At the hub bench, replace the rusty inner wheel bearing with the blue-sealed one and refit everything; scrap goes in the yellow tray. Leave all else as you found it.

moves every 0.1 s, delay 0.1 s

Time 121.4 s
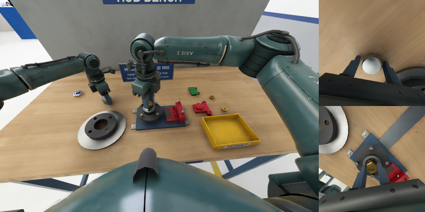C546 R485580326500600500538500592028e559526314 L424601355500600500566500425061e390538289 E495546

R500499500501445499500e500501500
R500498500501445499500
R501498500501445500500
R500499500500445500500
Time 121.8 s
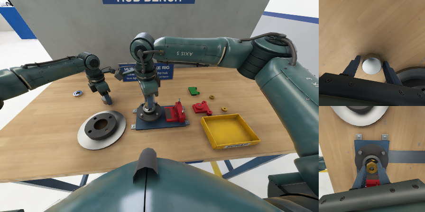C546 R485579326500600500457500590028e559527314 L424600355500600500566500425061e390538289 E495546

R500500500500445499500
R500500499500445499500
R500500500500445499500
R501499500500445499500
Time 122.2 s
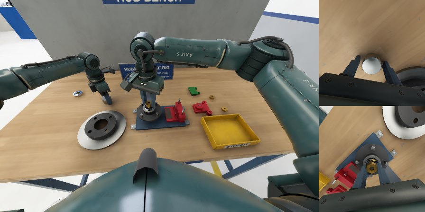C546 R485579326500600500404500528028e559529315 L424600355500600500566500425061e390538289 E495546

R501499499500445499500
R500499500500445499500
R501500500500445499500
R501500500500445500500
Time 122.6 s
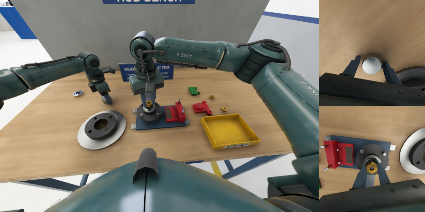C546 R485579326500600500415500448028e559531315 L424600355500600500566500425061e390538289 E495546

R501499500500448499500
R501499499500468499500
R501500499500489499500
R501500500
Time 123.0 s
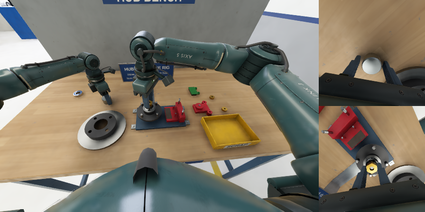C546 R485579326500600500468500405028e559532315 L424600355500600500566500425061e391538289 E495546

hold
R501499500 L500499500
R501491500 L500492500
R503483501500502500500 L501483499
